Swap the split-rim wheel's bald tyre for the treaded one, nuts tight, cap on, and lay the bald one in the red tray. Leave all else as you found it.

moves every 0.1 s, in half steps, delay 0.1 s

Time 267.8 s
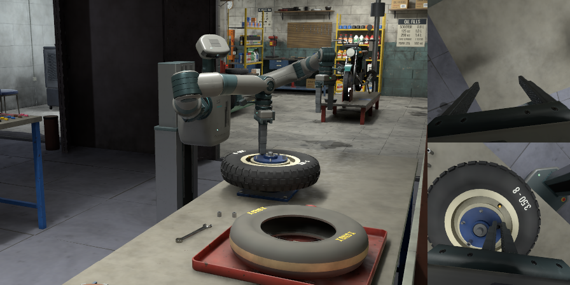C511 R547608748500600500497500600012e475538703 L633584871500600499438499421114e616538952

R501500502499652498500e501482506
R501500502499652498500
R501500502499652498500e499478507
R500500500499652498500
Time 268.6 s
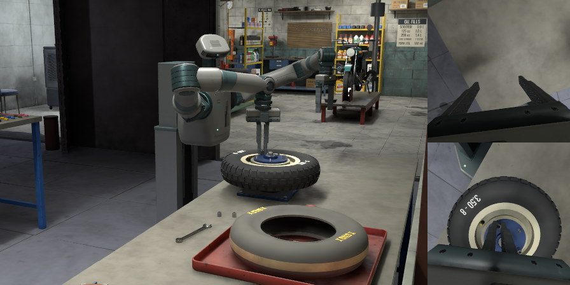C511 R547609748500600500600500495012e474532705 L633584871500600499438499421114e616538952

R499500503500562500500
hold
hold
hold
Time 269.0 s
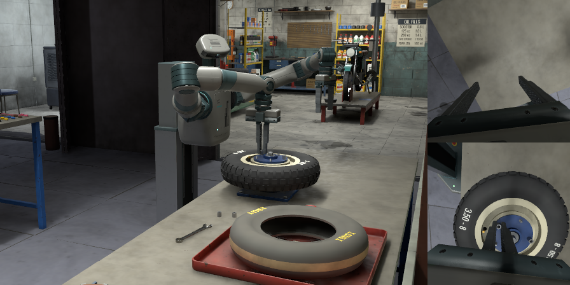C511 R547609748500600500591500459012e474531706 L633584871500600499438499421114e617538952

hold
R499500503500498500510
R499500503500490500500e505510497
R499500503500452500500e507522492
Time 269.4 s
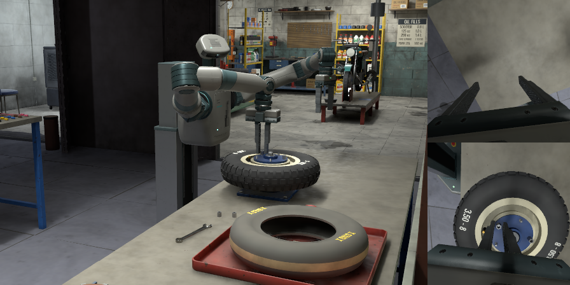C511 R547609748500600500591500459022e474531706 L633584871500600499438499421114e617538952

R498498501499410498500
R498498501499378498500
R498498501500362500500e505520493
R500498500500356500500
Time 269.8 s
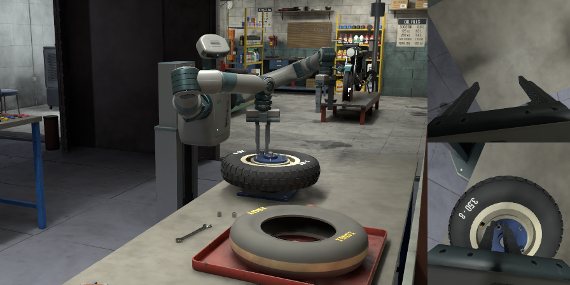C511 R547609748500600500600500504022e474534704 L633584871500600499438499421114e616538952

R500498500500354500500
R498498501500352500500e504514495
R498498501500352500500
R498498501499352498500
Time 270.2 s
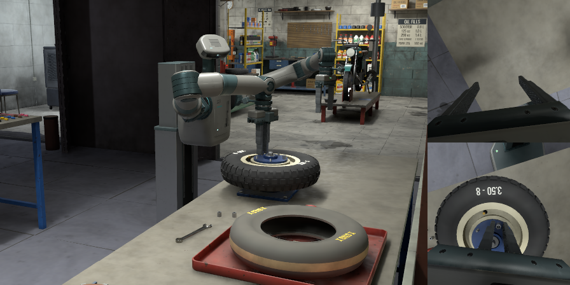C511 R547609748500600500567500574022e475538703 L633584871499600499438499421114e616538952

R498498501499354498500e505514497
R498500501500354500500
R499498503500354500500
R499498503500352500500e507512496
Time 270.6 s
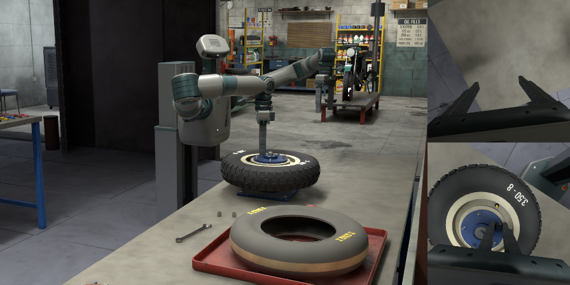C511 R547609748500600500493500600022e475540703 L633584871500600499438499421114e616538952

R498498501500352500500
R498498501500352500500
R498498501500354500500e505512497
R499498503500354500500
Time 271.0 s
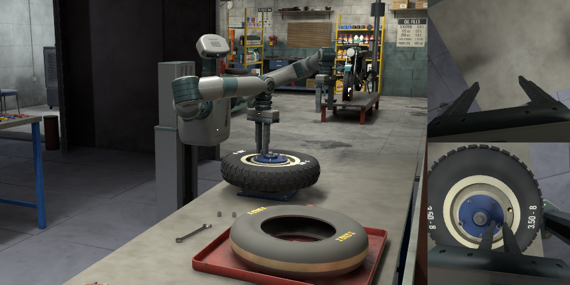C511 R547609748500600500424500564022e476542702 L633584871500600499438499421114e616538952

R498498501500354500500e506508499
R498498501500352500500
R498498501500352500500
R498500501500352500500e505510497
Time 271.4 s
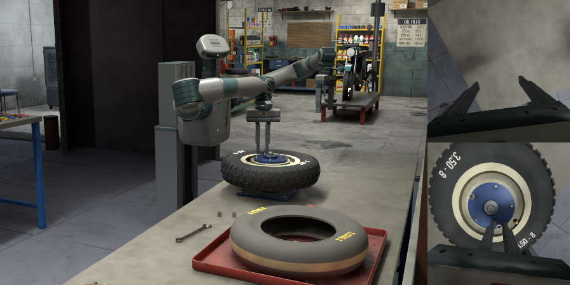C511 R547609748500600500400500490022e476544702 L633584871500600499438499421114e616538952

R499498503499354498500
R498500501499354498500
R498498501499354498500e506512499
R498498501498352501500
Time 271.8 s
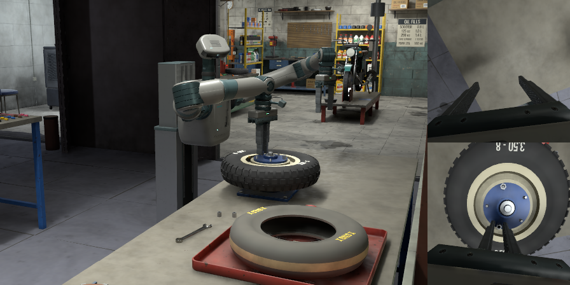C511 R547609748501600500438501422022e476546701 L633584871500600499438499421114e616538952

R498498501498360501500
R499498503498396501500e505506497
R499498503500438500478
hold
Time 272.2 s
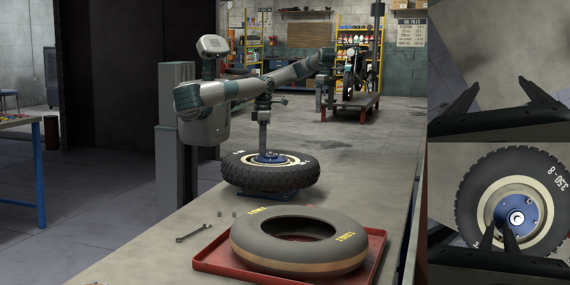C511 R547609748500600500502500400022e477548701 L633584871499600499438499421114e616538952

R498498501500496500500
R498498501500540500500
R498498501500586500500e501492502
R498498501500622500500
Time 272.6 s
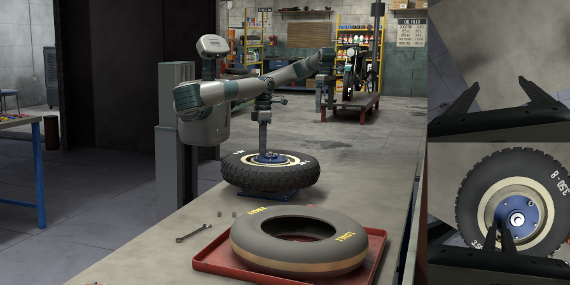C511 R547609748500600500499500400012e477548701 L633584871500600499438499421114e616538952

R499498503500640500500e498486501
R499498503500646500500
R499498503500648500500
R499498503500648500500e499484503
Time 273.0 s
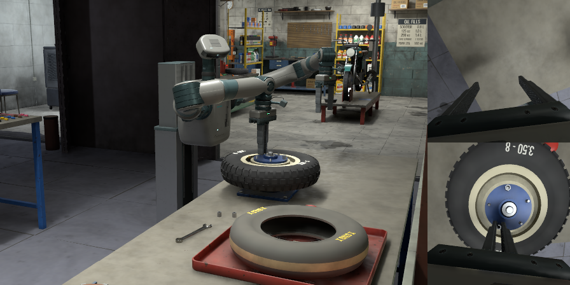C511 R547609747500600500432500427012e476546701 L633584871500600499438499421114e616538952

R499498503500648500500
R499498503500648500500
R499498503502648499500e500488504
R499498503501648497500
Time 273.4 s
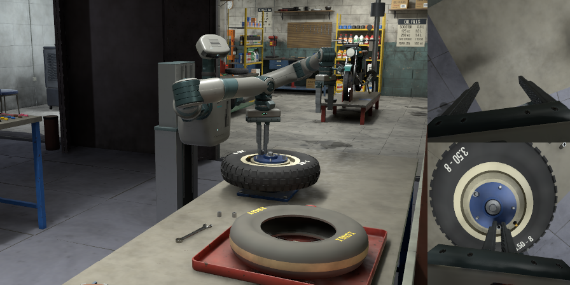C511 R547609747500600500400500499012e476544702 L633584871500600499438499421114e616538952

R500498504501648497500
R500498504500646500500e502484504
R500498504500646500500
R502498504499648498500
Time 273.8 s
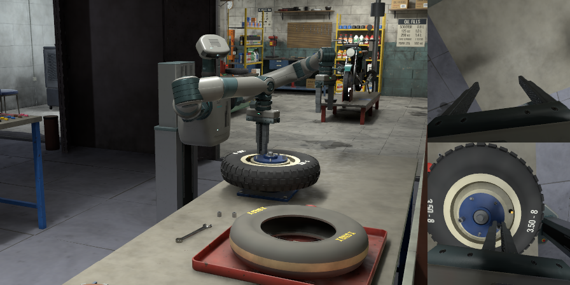C511 R547609747500600500423500564012e476542702 L633584871500600499438499421114e616538952

R502498504499648498500e499486503
R501498502499648498500
R501498502499648498500e501482506
R501498502499648498500
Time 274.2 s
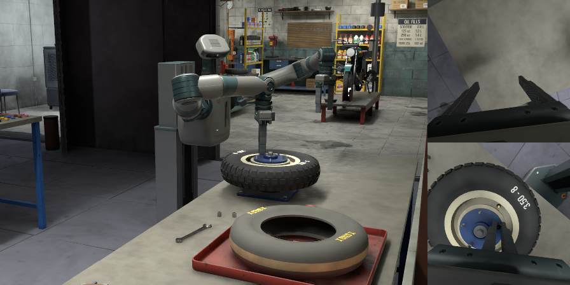C511 R547609748500600500492500600012e475540703 L633584871500600499438499421114e616538952

R501498502499648498500
R501498502499648498500e501482506
R501498502499648498500
R501498502500648500500
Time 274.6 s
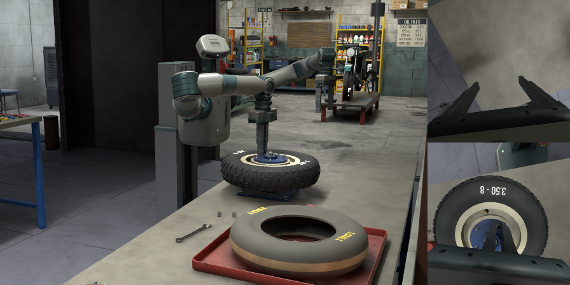C511 R547609748500600500574500568012e475538703 L633584871500600499438499421114e616538952

R501498502500648500500e501480506
R501498502500648500500
R500498500500640500500
R500498500500604500500
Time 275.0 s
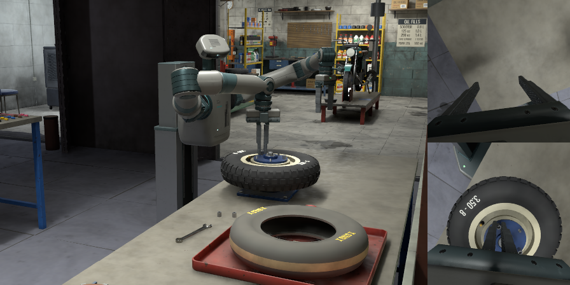C511 R547609748500600500600500494012e474535704 L633584871500600499438499421114e616538952

hold
hold
hold
hold
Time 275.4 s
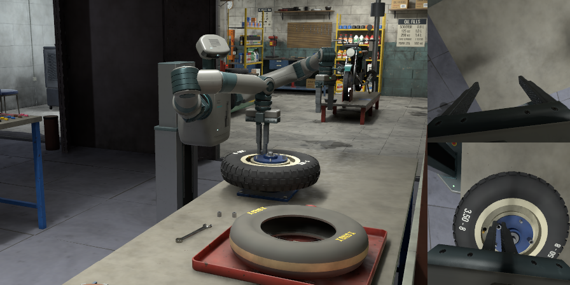C511 R547609748500600500591500460012e474534704 L633584871500600499438499421114e616538952

hold
R498498501500500500510
R498498501500490500500
R498498501500454500500e504500500
R498498501500410500500
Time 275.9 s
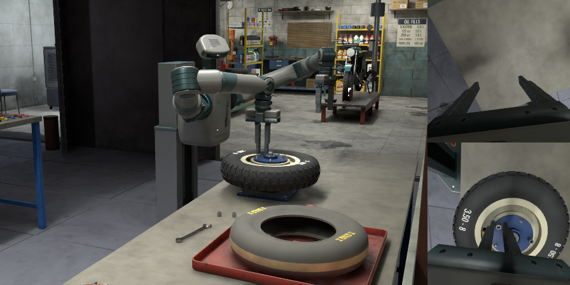C511 R547609748500600500592500460022e474534704 L633584871500600499438499421114e616538952

R498498501500378500500
R498498501500362500500e507512496
R498500501500356500500
R498498501499354498500
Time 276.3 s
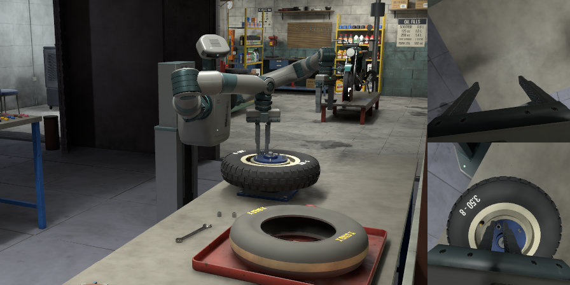C511 R547609748500600500599500514022e475536704 L633584871500600499438499421114e616538952

R499500503499352498500e504514495
R499498503499352498500
R499498503500352500500
R498498501500354500500e507516496
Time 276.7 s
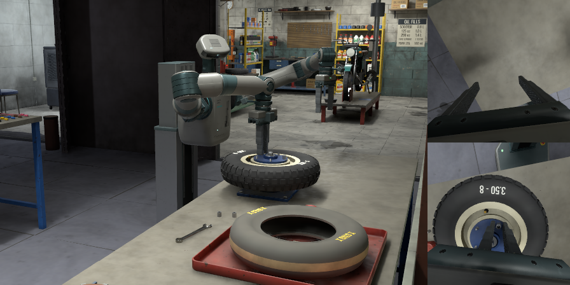C511 R547609748500600500559500581022e475538703 L633584871500600499438499421114e616538952

R498498501500354500500
R498498501500354500500e505510497
R498498501500352500500
R498498501500352500500
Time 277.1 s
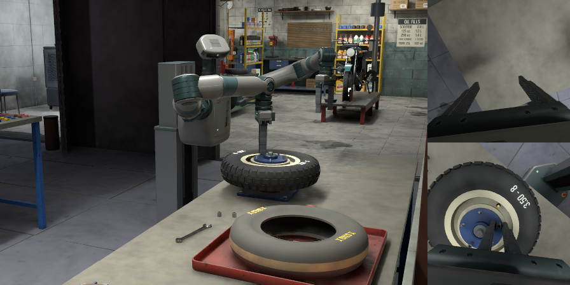C511 R548609748500600500484500599022e475541702 L633584871499600499438499421114e616538952

R498500501500352500500e505512497
R498498501499354498500
R499498503499354498500
R499498503500354500500e505510497
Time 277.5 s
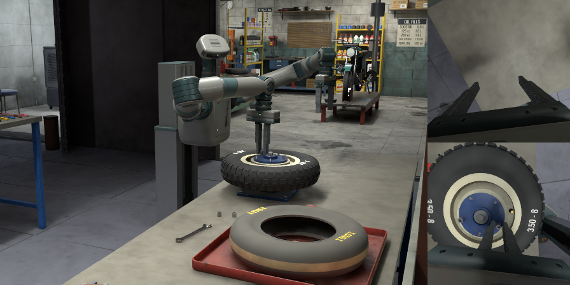C511 R547609748500600500424500565022e476543702 L633584871500600499438499421114e616538952

R498498501498352501500
R498498501498352501500
R498498501500352500500e505510497
R498498501500354500500
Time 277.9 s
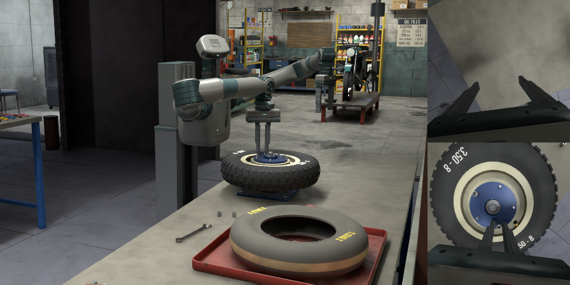C511 R547609748500600500400500490022e476545701 L633584871500600499438499421114e616538952

R498500501500354500500
R498500501500354500500e506508499
R498498501500352500500
R499498503500360500500
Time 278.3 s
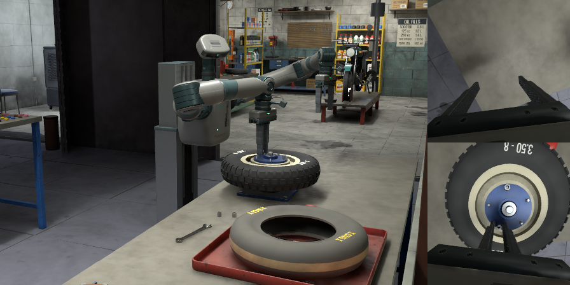C511 R547609748500600500446500416022e476547701 L633584871500600499438499421114e616538952

R499498503499396498500
R498498501499438498478
R498498501
R496498502500496500500
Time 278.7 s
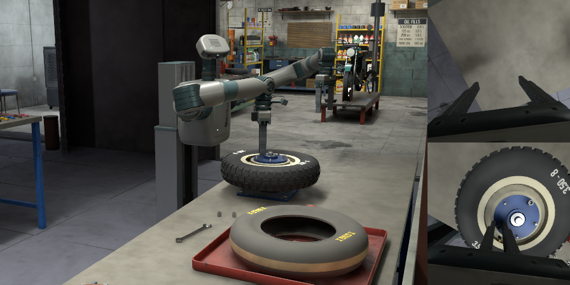C511 R548609748501600500505500400012e477548701 L633584871499600499438499421114e616538952

R498498501500540500500e504492503
R498498501500586500500
R498498501500622500500
R499498503500640500500e504486503
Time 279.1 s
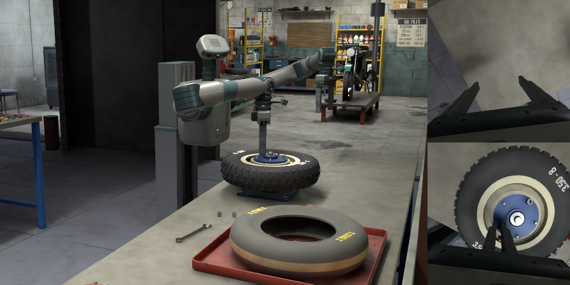C511 R548609748501600500492500400012e476548701 L633584871500600499438499421114e616538952

R497498504500646500500
R497498504500648500500
R497498504500646500500e502486504
R497498504502646499500
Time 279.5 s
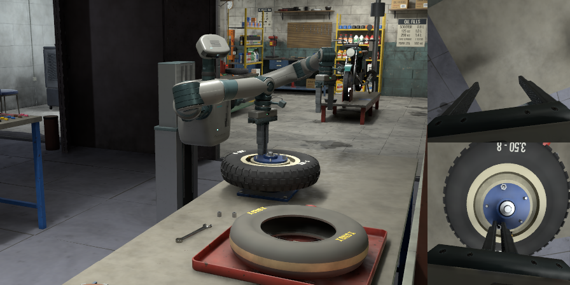C511 R547609747500600499425500434012e476546701 L633584870500600499438499421114e617538952

R499498503502648499500e500484504
R499498503502648499500
R500498504502648499500
R500498504502648499500e502486504
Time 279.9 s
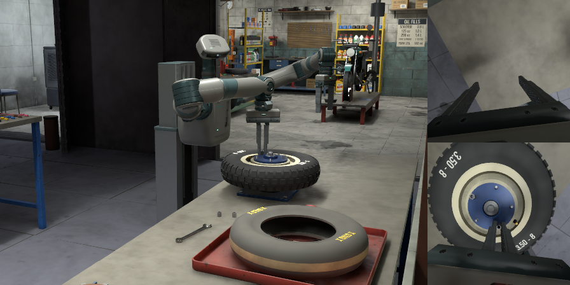C511 R547609747500600499400500509012e476544702 L633584871500600499438499421114e616538952

R500498504502648499500
R500498504502648499500
R500498504500648500500e502486504
R502498504500648500500
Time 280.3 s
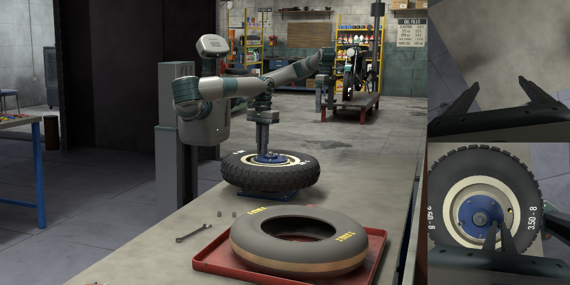C511 R547609747500600500437500578012e476542702 L633584871500600499438499421114e617538952

R502498504499648498500e500482504
R501498502499648498500
R501498502499648498500e498480505
R501498502499648498500
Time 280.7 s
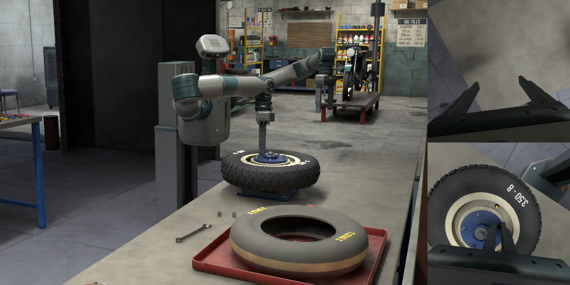C511 R547609748500600500513500599012e475540703 L633584871500600499438499421114e616538952

R501498502499648498500
R501498502499648498500e500484504
R501498502499648498500
R501498502499648498500e501480506
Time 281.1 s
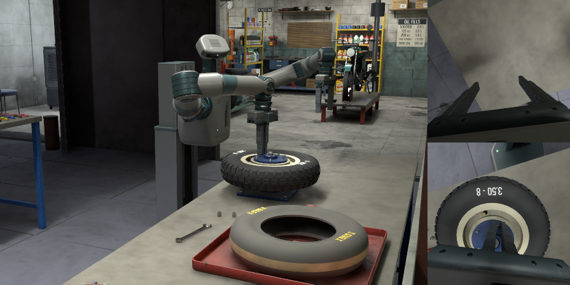C511 R547609748500600500580500560012e475537703 L633584871500600499438499421114e616538952

R500498500499648498500
R500498500500640500500
R500498500500602500500e503486505
R500498500500560500500
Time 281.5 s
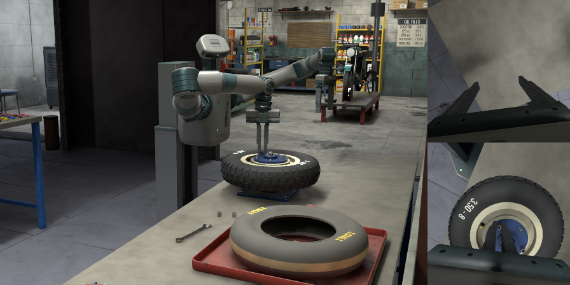C511 R547609748500600500600500493012e475535704 L633584871500600499438499421114e616538952

hold
hold
hold
hold
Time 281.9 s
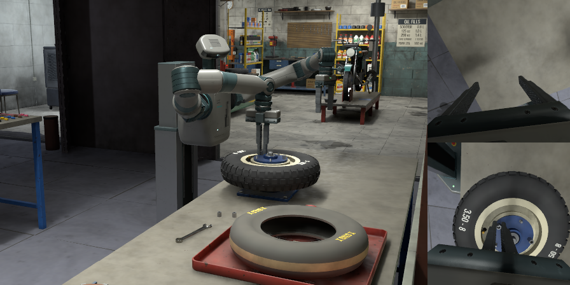C511 R547609748500600500591500459012e474534705 L633584871500600499438499421114e616538952

R498498501500498500510
R498498501500490500500
R498498501500452500500
R498498501500410500500
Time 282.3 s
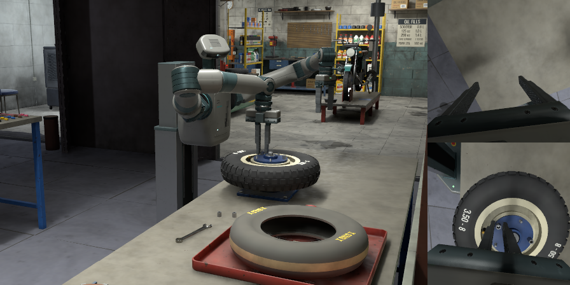C511 R547609748500600500592500460022e474534705 L633584871500600499438499421114e616538952

R498498501500378500500e504514495
R498498501500362500500
R498498501499356498500e503512496
R499498503499354498500
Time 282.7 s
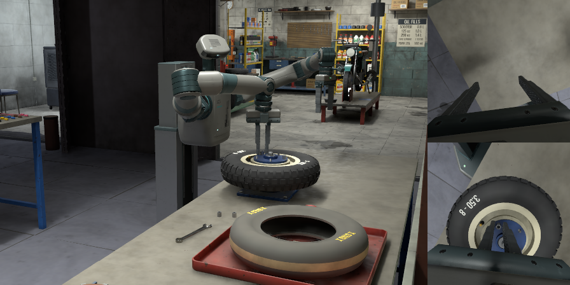C511 R547609748500600500600500504022e475536704 L633584871500600499438499421114e616538952

R499498503500352500500
R499498503500352500500e507514496
R498498501500354500500
R498500501500354500500
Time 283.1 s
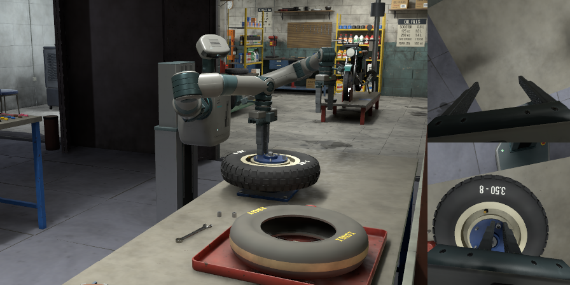C511 R548609748500600500559500581022e475538703 L633584871500600499438499421114e616538952

R498498501500354500500e504512495
R498500501500352500500
R498498501500352500500
R498498501500352500500e505512497
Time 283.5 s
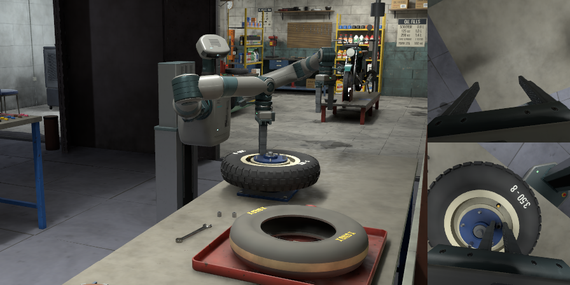C511 R548609748500600500484500599022e475540702 L633584871500600499438499421114e616538952

R498498501500354500500
R498498501500354500500
R499498503500354500500e505510497
R498498501500352500500
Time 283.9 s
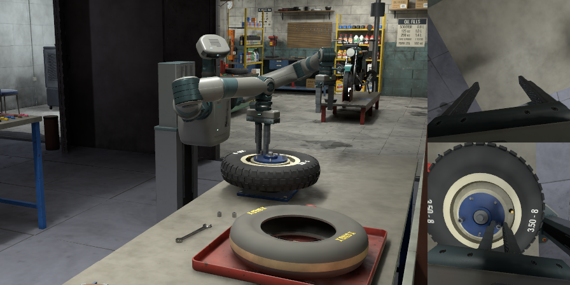C511 R547609748500600500424500565022e476543702 L633584871499600499438499421114e616538952

R498498501500352500500
R498498501500352500500e505510497
R499500503500354500500
R499498503499354498500
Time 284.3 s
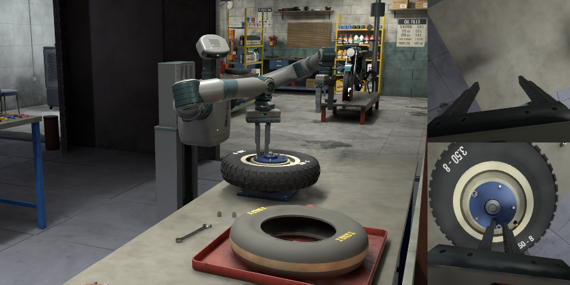C511 R547609748500600500402500480022e476545701 L633584871500600499438499421114e616538952

R499500503500354500500e505510497
R498498501500352500500
R498498501498352501500
R498498501500360500500e506508499
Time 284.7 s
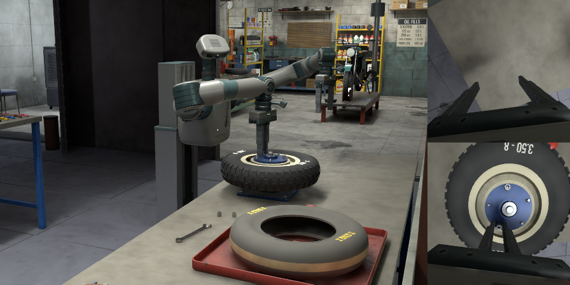C511 R548609748500600500438500422022e476547701 L633584871500600499438499421114e616538952

R498498501499396498500
R498498501500438500478
hold
R498498501500496500500
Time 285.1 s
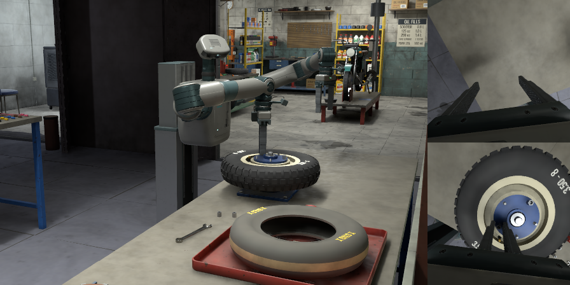C511 R547609748500600500502500400022e477548701 L633584871499600499438499421114e616538952

R499498503500538500500
R499498503500580500500
R499498503500614500500e501488502
R499498503500630500500
